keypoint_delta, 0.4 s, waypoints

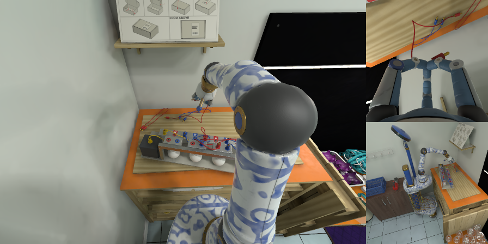R 96 447 597, -4 83 56, -62 -46 64, 0, tips 0 -6 135, 5 4 134, -7 5 135. Base. Head -3 46. Camera 1597, 0 72 70, 100 0 0

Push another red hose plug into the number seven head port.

R488474436564509462556524460t500509493i490493491m512492490 B500500500 E500501
